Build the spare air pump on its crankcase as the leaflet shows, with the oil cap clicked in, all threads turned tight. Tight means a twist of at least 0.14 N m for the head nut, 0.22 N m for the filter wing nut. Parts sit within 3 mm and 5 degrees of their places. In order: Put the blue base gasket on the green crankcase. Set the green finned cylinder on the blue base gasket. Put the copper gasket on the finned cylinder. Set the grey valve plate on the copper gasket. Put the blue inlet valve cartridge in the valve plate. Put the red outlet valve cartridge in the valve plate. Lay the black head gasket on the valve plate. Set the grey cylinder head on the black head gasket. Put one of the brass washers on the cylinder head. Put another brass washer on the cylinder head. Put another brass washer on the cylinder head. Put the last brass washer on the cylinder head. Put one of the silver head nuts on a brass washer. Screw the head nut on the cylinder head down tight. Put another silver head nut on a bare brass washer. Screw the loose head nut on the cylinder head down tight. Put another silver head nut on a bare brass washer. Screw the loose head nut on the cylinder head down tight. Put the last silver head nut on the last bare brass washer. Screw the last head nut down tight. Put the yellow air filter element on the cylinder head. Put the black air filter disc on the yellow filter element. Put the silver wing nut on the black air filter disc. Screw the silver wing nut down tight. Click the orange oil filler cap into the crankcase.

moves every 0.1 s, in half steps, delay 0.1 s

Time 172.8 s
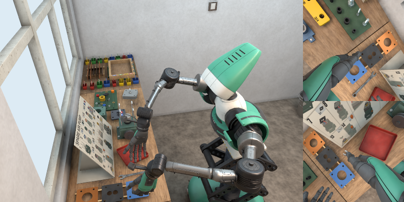C534 R473732462501556417462577551010t569588586i529609620m506616627r482610621l459593605e520680564 L475733438466552578516421560010t568412587i530390620m506384626r482390621l459406604e581688401

R491530448491522501500 L492520496
R493514473 L496508498t500501500
hold
hold
Lt501500500
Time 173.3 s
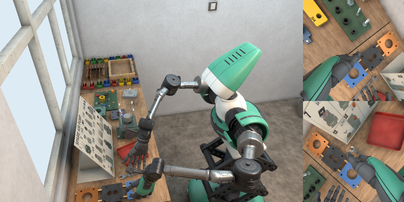C534 R472736454493553415467579552011t569587586i529609620m506617627r482610621l459593605e521683557 L474736438466552578516421560011t568412587i530390620m506384626r482390621l459406604e580689402

R500504500e498506501 L500502500
R499522498e494524502 L497520500
R496540498e491540501 L496542498
R496550498498502501500e490544500 L496552498
R498546497e493542500 L497548500
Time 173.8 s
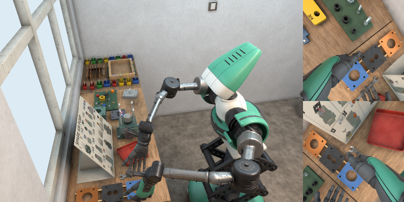C534 R471744454492552415467579552011t569587586i529609620m506617627r482610621l459593605e520690557 L473744437466552578516421560010t569412587i530390620m506384626r482390621l459406604e579691402

R504530488e498532487 L500530510
R503514481e504522478 L499514520
R506504477e506516474 L497504524
R504502478e507518478 L498502521m499499500
R503488483m499502499e504514488 L498488514
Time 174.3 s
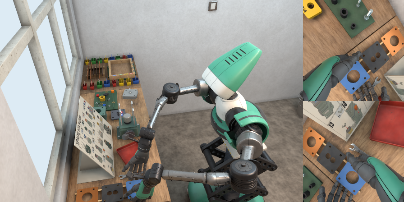C534 R471747450492552415467579552010t569587586i529609620m507615627r482610621l459593605e520695554 L473748441466552578516422560010t569412587i530390620m506384626r482390621l459406604e577691402

R501474492e500506497 L499474508
R502464496m499500500e498496501 L499464506i499502500l500501500
R502464496r500498501l500498500 L500462507m500501501r500502501l500502500
R504476495r500497501 L502476506i499502501r500503501
Rm500499500r500497502l500497501 Li499503501
